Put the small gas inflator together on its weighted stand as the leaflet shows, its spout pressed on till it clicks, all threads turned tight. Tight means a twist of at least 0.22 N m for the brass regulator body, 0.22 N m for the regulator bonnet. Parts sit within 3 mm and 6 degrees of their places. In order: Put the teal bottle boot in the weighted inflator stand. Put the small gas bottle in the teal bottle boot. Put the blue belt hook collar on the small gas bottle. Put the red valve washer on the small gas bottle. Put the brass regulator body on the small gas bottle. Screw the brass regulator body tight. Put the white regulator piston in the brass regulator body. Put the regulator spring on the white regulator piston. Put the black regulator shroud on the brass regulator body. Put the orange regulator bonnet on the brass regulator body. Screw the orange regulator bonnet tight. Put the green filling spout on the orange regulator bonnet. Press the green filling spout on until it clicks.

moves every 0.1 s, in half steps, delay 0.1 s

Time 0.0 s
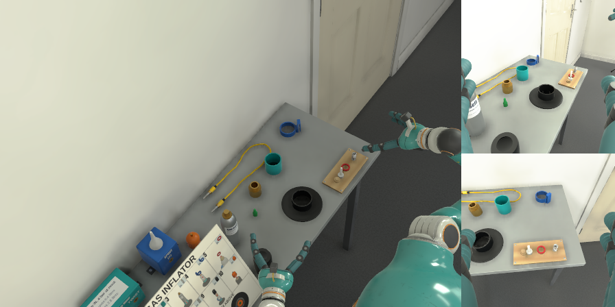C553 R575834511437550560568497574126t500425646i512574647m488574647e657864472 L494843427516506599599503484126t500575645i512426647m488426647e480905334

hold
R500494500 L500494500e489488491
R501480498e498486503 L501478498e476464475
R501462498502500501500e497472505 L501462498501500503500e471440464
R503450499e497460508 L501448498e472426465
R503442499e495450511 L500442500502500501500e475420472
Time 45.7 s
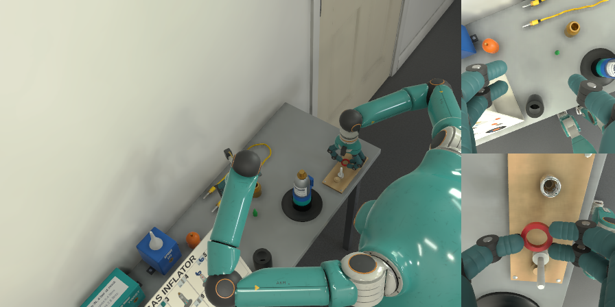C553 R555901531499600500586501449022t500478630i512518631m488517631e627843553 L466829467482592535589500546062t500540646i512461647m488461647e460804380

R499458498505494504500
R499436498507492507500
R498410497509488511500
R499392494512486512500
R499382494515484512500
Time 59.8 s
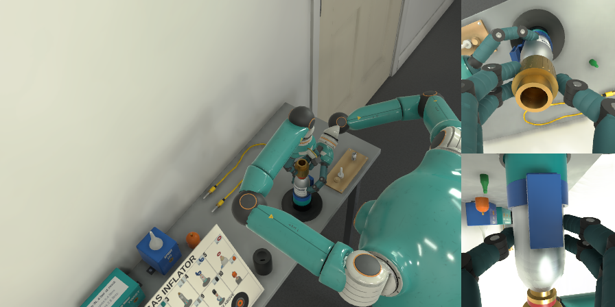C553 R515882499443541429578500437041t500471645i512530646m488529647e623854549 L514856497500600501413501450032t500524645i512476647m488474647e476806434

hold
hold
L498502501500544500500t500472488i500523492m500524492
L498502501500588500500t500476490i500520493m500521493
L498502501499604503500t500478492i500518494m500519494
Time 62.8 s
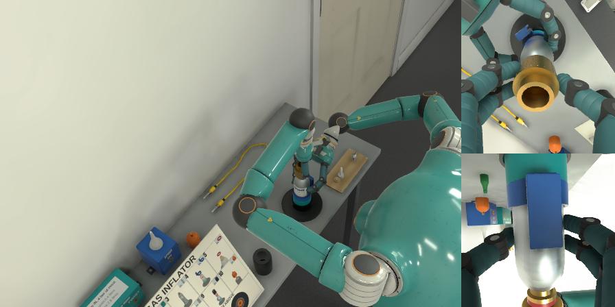C553 R515882499443541429578500437041t500471645i512530646m488529647e623854549 L514856497501600502492502400034t500526645i512476646m488474646e476811434

L497502499498562501500
L499502498500522500500
hold
hold
L500498500500500500500
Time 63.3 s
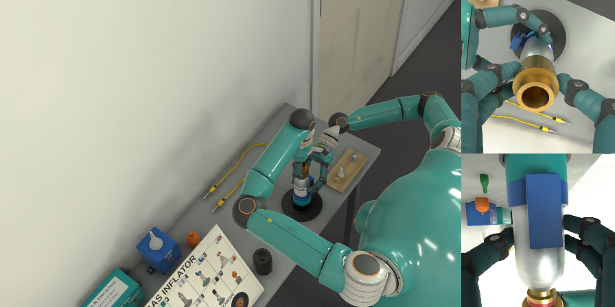C553 R515882499443541429578500437041t500471645i512530646m488529647e623854549 L514856497501600502465502406034t500526645i512476647m488474647e476811434

hold
hold
hold
L500498500
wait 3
Lt500485495m500513497
L500502500t500493498i500505499m500506499
L499504498498498501500t500501500i500499500m500499500
L499504498498496501500t500502500i500498500m500498500
L498504501497486499500t500503500i500497500m500497500
L500504500499452498500t500504500i500497500m500497500
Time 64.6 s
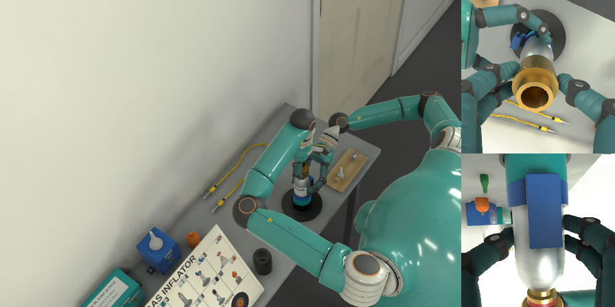C553 R515882499443541429578500437041t500471645i512529646m488529647e623854549 L514856497500600502467502406038t500527646i512473647m488471647e476811434

L500504500500414500500t500505500i500494500m500495500
L502502499500396500500t500504500i500495500
L503498501500396500500i500495500m500498500
L503498501500394500500i500499500m500501500
L501500502500394500500m500501500
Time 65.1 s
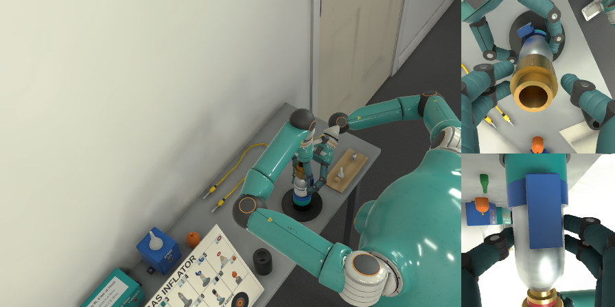C553 R515882499443541429578500437041t500471645i512530646m488529647e623854549 L514857497500600501546501411048t500533646i512467647m488467647e476810435

L501500502500394500500i500501500
L501500502502394499500
L501500502502392499500
L501500502499394498500
L501500502499394498500
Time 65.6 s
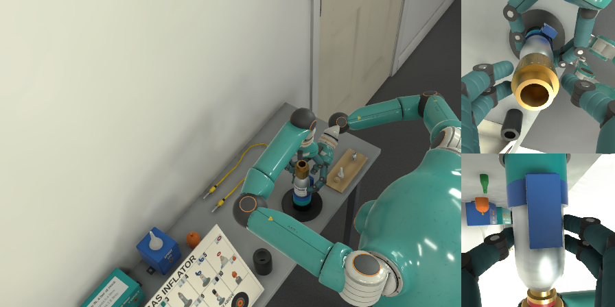C553 R515882499443541429578500437041t500471645i512530646m488529647e623854549 L515857497500600501600500491048t500533646i512467647m488468647e476810435

L499500503500394500500
L498500501500394500500
L498500501500394500500
L498500501500394500500
L498500501500394500500
